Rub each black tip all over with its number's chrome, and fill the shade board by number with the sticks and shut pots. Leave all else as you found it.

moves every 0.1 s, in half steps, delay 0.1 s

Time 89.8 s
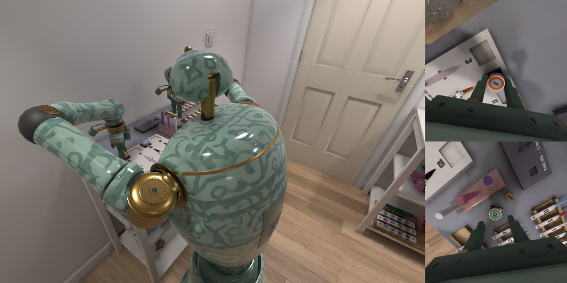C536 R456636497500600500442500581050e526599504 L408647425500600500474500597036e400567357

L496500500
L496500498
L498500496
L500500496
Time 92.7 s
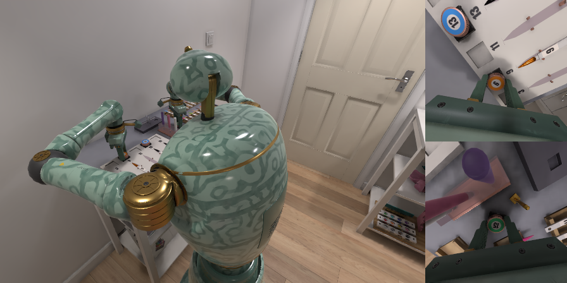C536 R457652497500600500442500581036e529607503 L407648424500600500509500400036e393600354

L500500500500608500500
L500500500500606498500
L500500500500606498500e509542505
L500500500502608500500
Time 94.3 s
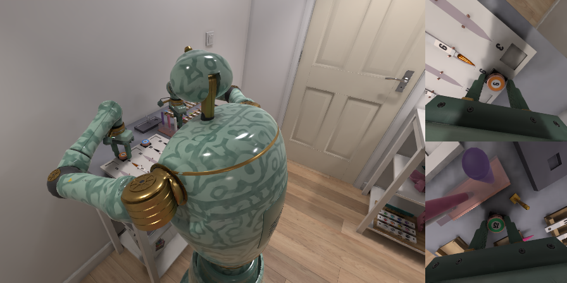C536 R457652497500600500442500581036e529607503 L407648424500600500402500522047e397616356

R500474498 L502476500
R500448500 L500458498
R502428500 L495456489e487454491
R502420498 L490466481500500498503e486456481
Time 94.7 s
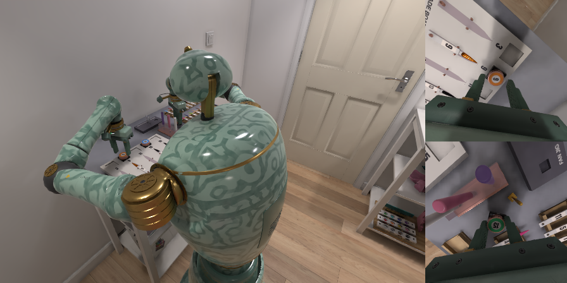C536 R457645497500600500442500581036e528604503 L407642424500600500402500522047e396611356

R500412498 L488474481e488466479
R498406496500502500500 L488478483500500500500e492478485
R485420476500514500500 L493486489
R470442453500528500500
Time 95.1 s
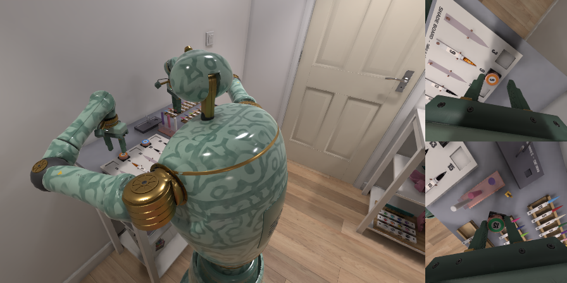C536 R456626496500600500444500583036e526593503 L404637420500600500402500522050e393604352

R454470431500540498500
R444492418500550498500
R440502412500554500500e431480478
R442504412500552502500
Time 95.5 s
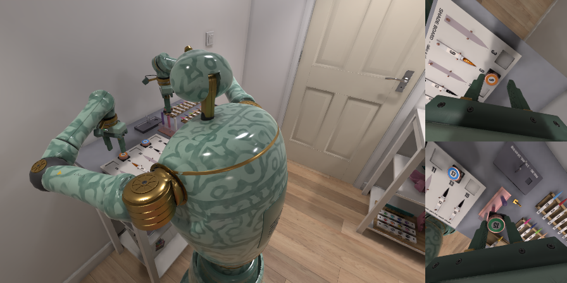C536 R446621481501600501472500596036e515583500 L404637420500600500402500522050e393604352

R444508414500552502500
R449514423500548502500
R464536448498532500500
R481558472498516500500 L502500500
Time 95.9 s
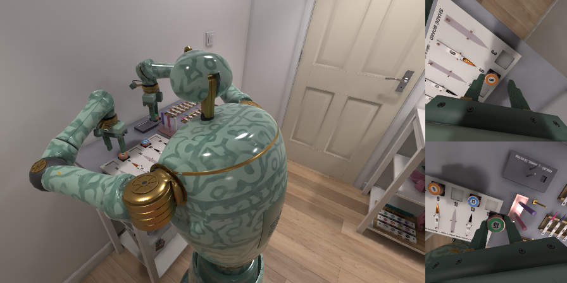C536 R434623463500600501508499600036e501579494 L404637420500600500402500522050e393604352

R495572491
R500574498
R502568500500500502500
R502558500
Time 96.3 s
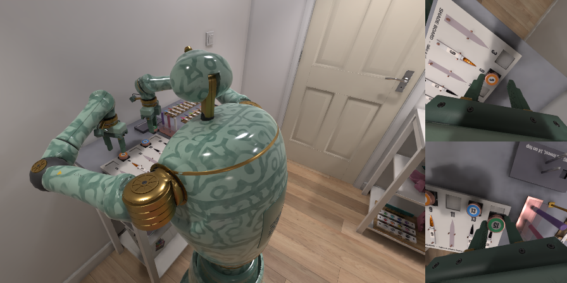C536 R433639461500600500512500599036e497587494 L404637420500600500402500522050e393604352

R502534500
hold
hold
hold
hold
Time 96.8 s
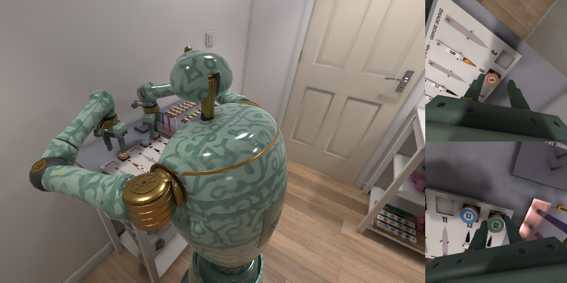C536 R433645461500600500512500599036e497592494 L404637420500600500402500522050e393604352

hold
R502498500
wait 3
R502504498
R504508498
R504510498
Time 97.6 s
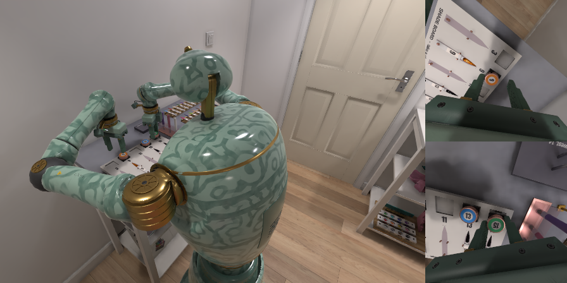C536 R433646461500600500512500599036e498592494 L404637420500600500402500522050e393604352

R502510500
R500510500
R500510500
R502506498
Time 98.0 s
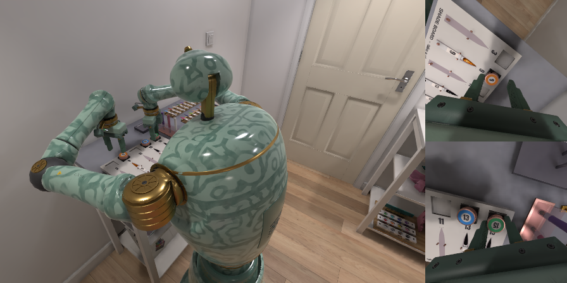C536 R433648461500600500512500599036e498594494 L404637420500600500402500522050e393604352

hold
hold
R502500498500500500511
hold
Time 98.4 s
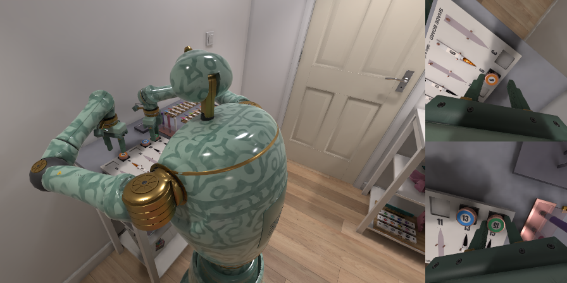C536 R433649461500600500512500599036e498594495 L404637420500600500402500522050e393604352

hold
hold
R500484500e500498500
R500460500
R500438500
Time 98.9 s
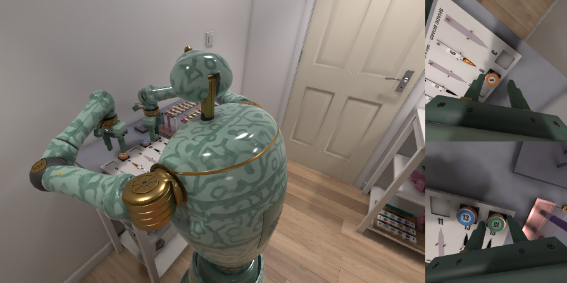C536 R433648461500600500512500599047e498594494 L404637420500600500402500522050e393604352

R502424500
R504420502500496500503
R507414507500492500500
R519430524500474498500 L512498513
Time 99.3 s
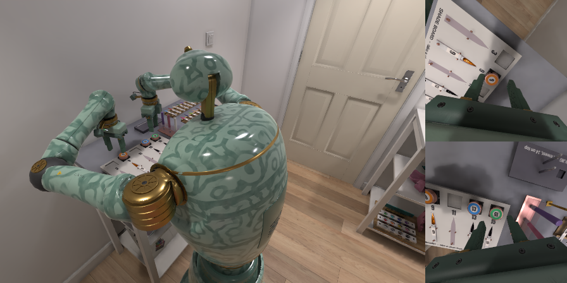C536 R434633461499600500511500599050e498585494 L404637420500600500402500522050e393604352

R536464548500446498500 L529496539500504500500
R548492569500426500500 L545496563500506500500
R555502578500416500500e558548532 L555496576500506500500
R555504578500416500500e560548527 L557494578500506500500
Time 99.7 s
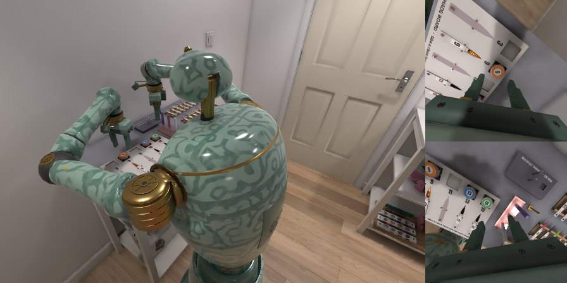C536 R440623471500600500476500597050e506583497 L410636428500600500403500524050e396603360

R553504574500416500500 L557494578500506502500
R545516563500430500500 L550500571502504502500
R531540545500450500500 L541508556502504500500
R517556522502474500500 L526510533
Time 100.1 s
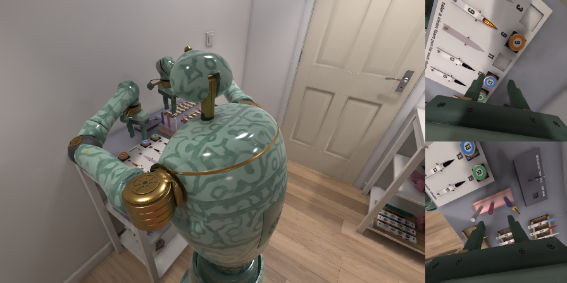C536 R451625487500600499425500566050e518593502 L422636445500600499404500528050e407601377

R505560507502490500500
R502544500 L502500502
R502520498
hold
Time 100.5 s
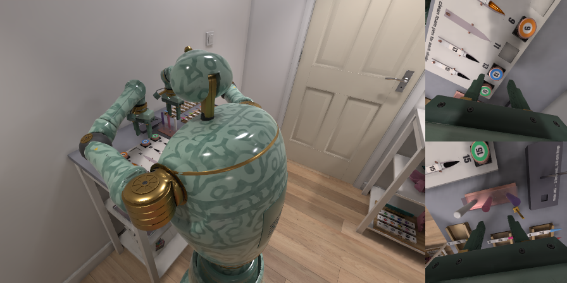C536 R453637490500600500418500557050e522602503 L425637449500600500404500529050e410602381

hold
hold
L502518500500500500497
L502538498
L502538498
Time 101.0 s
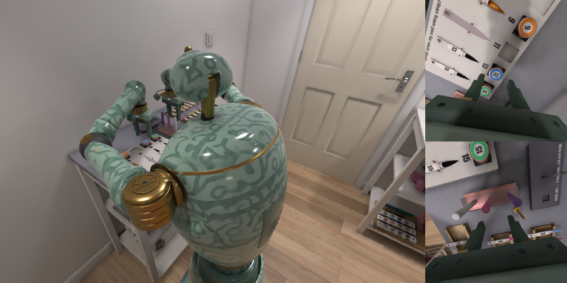C536 R454637490500600500418500557050e522602503 L425639449500600500404500529047e411603381

L500528498
L502522498
L502520498
L500512500
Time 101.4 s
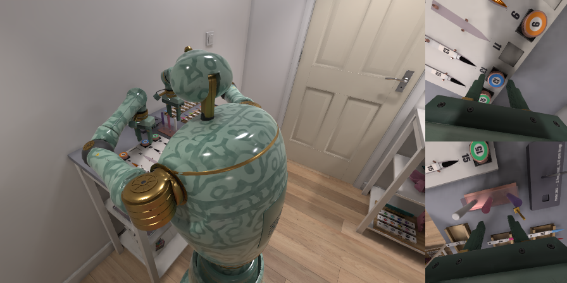C536 R453637490500600500418500557050e522602503 L425646449500600500404500529047e411609380

hold
hold
L502498498500502500475
hold
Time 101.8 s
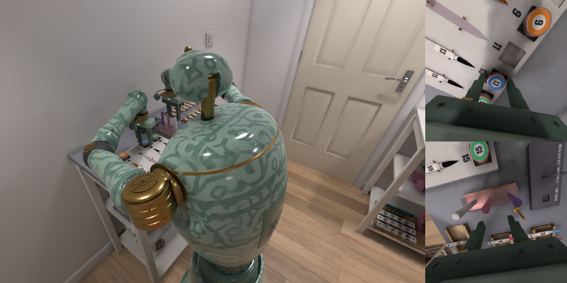C536 R453637490500600500418500557050e522602503 L425648449500600500404500529047e411610380

hold
hold
L500500500500492500500
L500500500500454500500
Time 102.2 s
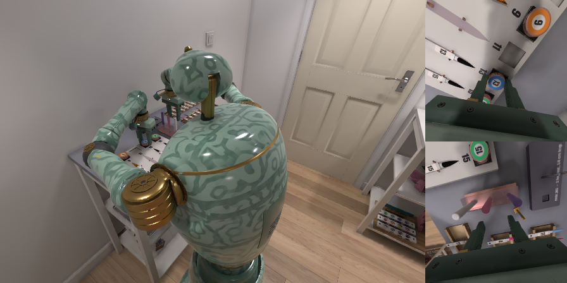C536 R453637490500600500418500557050e522602503 L425648449500600500404500529036e411610380

L502500500500414502500
L502500500500396502500
L502500498500394500500
L502500498500392500500
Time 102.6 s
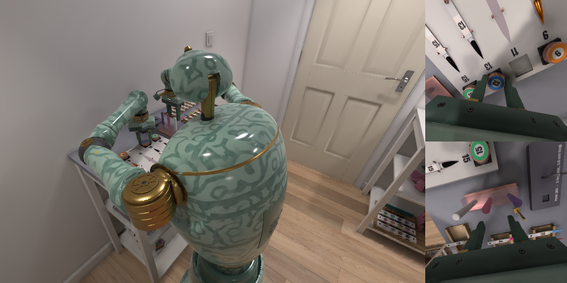C536 R453637490500600500418500557050e522602503 L425648449500600500402500478036e410606379

L502500498500392500500
L502500498500394500500
L502500500498392500500
L502500500498392500500
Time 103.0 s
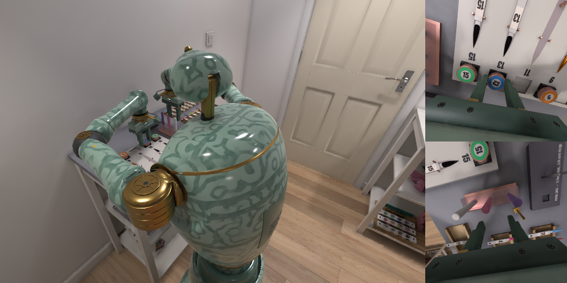C536 R453637490500600500418500557050e522602503 L425648449500600501457501410036e408599378

L502500500500390500500
L502500498500392500500
L502500498500392500500
L502500498498392500500
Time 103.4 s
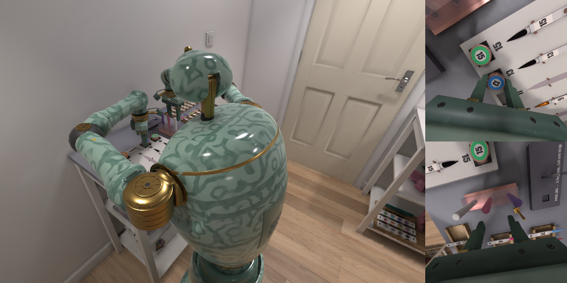C536 R453637490500600500418500557050e522602503 L425647449500600501536501407036e408592378

L502500498498394500500
L502502500498392500500
L502502500500392500500
L502502498500392500500
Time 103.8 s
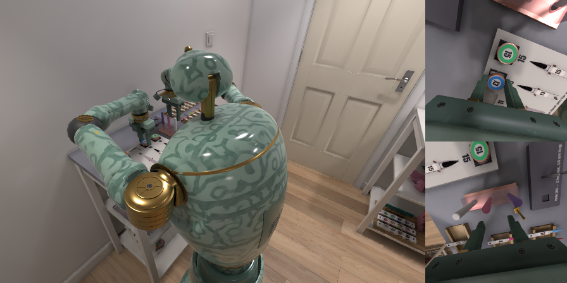C536 R454637490500600500418500557050e522602503 L425647449500600500592501461036e409585378

L502502498500394498500
L502502498498392498500
L502502498498392498500
L502502500500392500500
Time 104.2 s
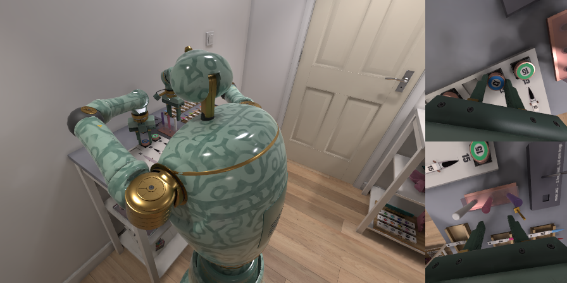C536 R454637490500600500418500557050e522602503 L425647449500600500592500540036e411579379

L500502500500394500500
L500502498500394500500e510482503
L500502498500392500500e504494504
L500502498500394500500e500500500
